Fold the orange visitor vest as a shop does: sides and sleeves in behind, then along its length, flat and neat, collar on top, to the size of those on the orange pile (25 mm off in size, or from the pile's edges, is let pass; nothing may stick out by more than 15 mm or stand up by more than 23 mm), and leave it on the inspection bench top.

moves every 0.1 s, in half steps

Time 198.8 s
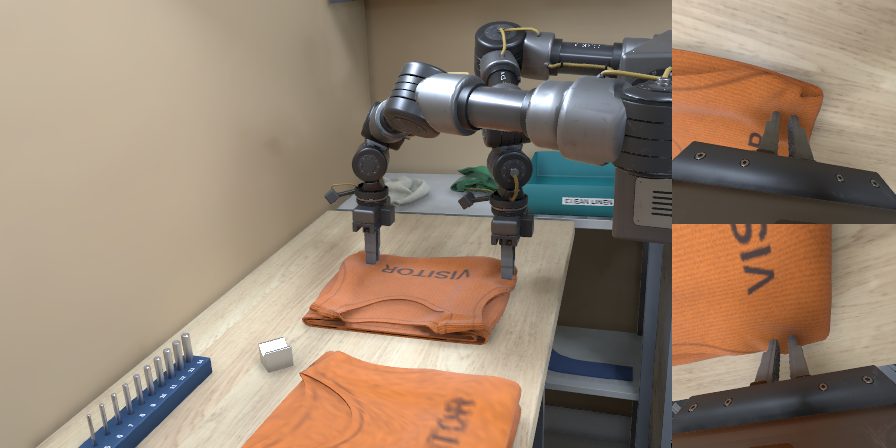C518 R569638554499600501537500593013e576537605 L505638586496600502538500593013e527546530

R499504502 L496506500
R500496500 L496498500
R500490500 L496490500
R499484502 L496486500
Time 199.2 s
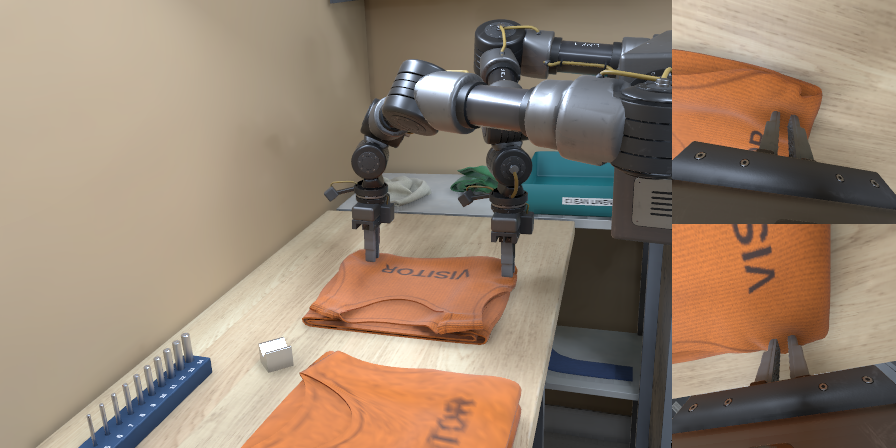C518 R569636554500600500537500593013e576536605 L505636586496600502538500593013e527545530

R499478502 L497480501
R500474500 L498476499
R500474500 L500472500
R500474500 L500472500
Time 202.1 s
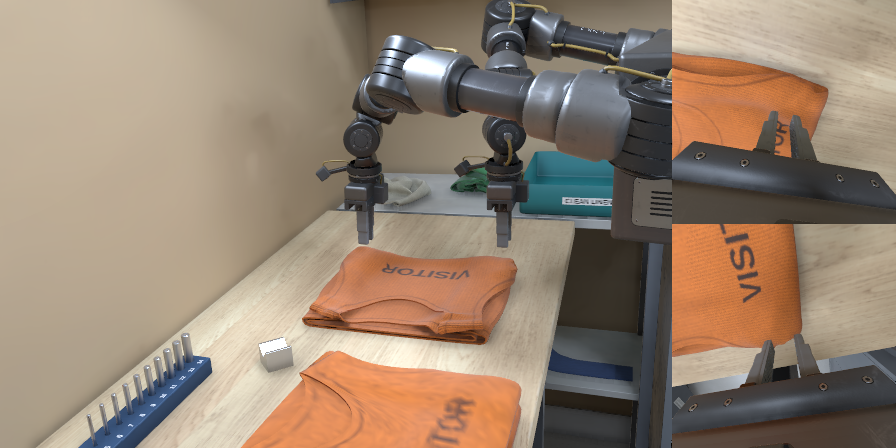C518 R569624562500600500537500593022e583526614 L502624580496600502538500593018e521534522

R484524491500500500482 L491524545500500500493
R485522490 L492522544
R487520491 L494520536
R492516493 L498518521
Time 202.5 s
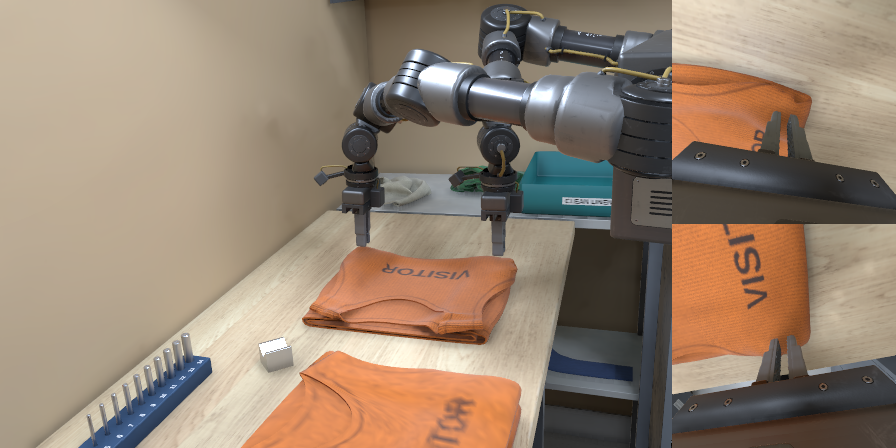C518 R566628560501600500537500593011e580529612 L501629588496600502538500593011e529541531

R497516496 L498516508
R501520498 L499520502
R500526500 L500524500
R500530500 L500530500
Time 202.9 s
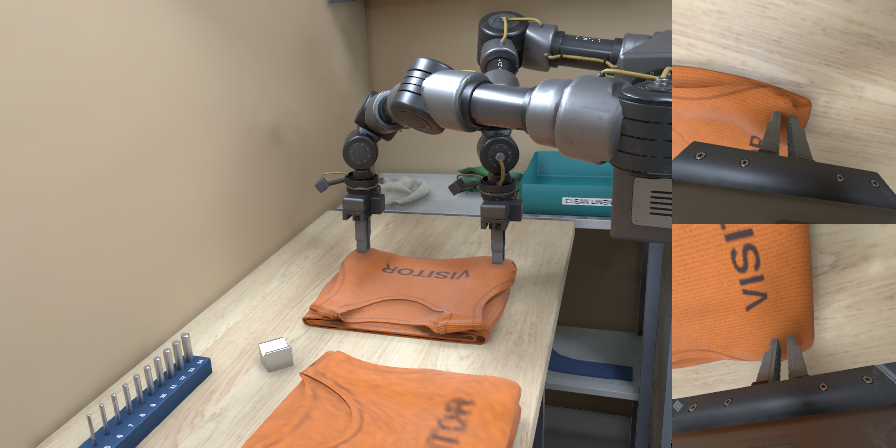C518 R566633560501600500537500593011e579532611 L501633589496600502538500593011e531545533

R500530500 L498530499
R500530500 L500532500
R500528500 L500528500
R499526502 L500526500
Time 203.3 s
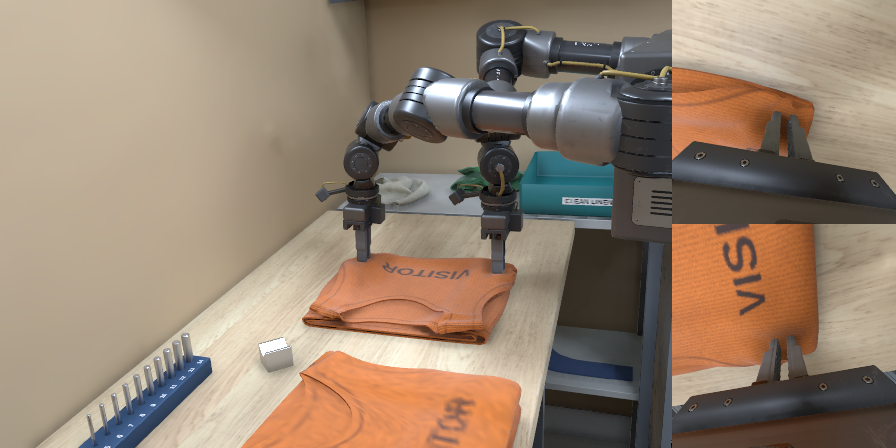C518 R566637560500600500537500593011e578537611 L501637589495600502537500593011e531549534

R499524502 L500524500
R499522502
hold
L500518500498500499500
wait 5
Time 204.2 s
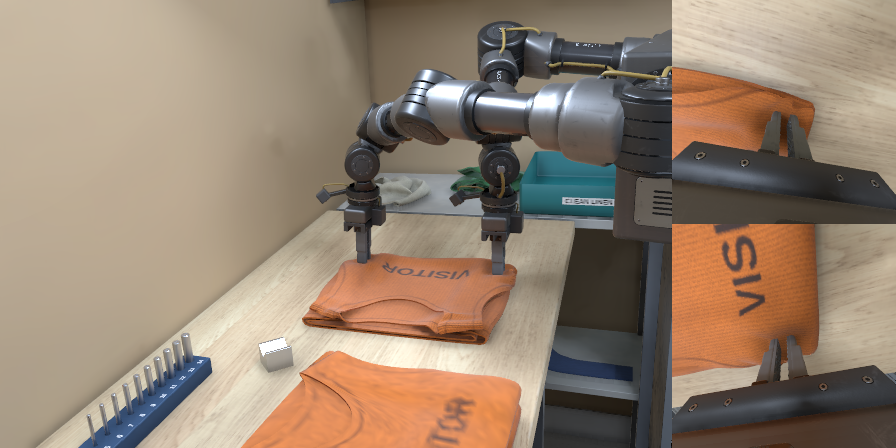C518 R566638560500600500537500593011e578538611 L501638589495600502537500593011e532550534

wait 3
R499512502 L500510500
R499504502 L500502500
R499496502 L500494500
R499488502 L500486500
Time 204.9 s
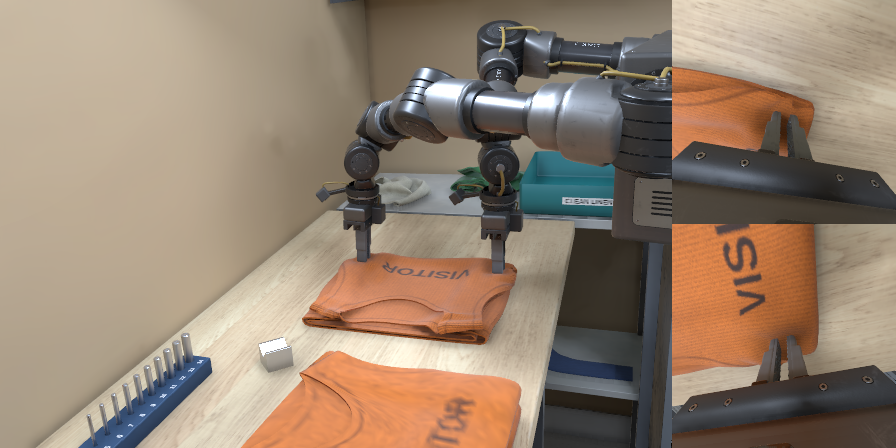C518 R566637560500600500537500593011e579537611 L501637589495600502537500593011e531549534

R501480503 L500478500
R502474501500500500507 L501472498500500500506
R504468500 L504468497
R507466499500500500519 L508468493500500500517
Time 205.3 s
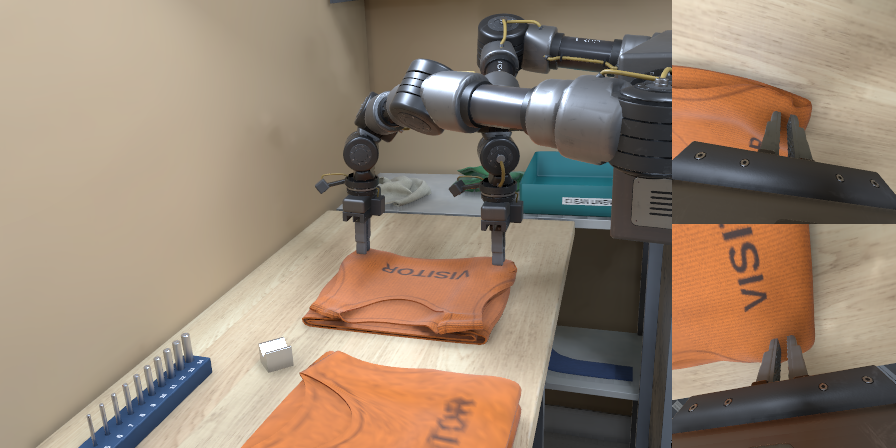C518 R566632560500600500537500593011e580533611 L501632589495600502537500593015e530545533

R513468500 L512470491
R519472499500500500515 L514472487500500500512
R521478500e508476502 L516478484
R521484500500500500509e506482501 L518482484500500500510
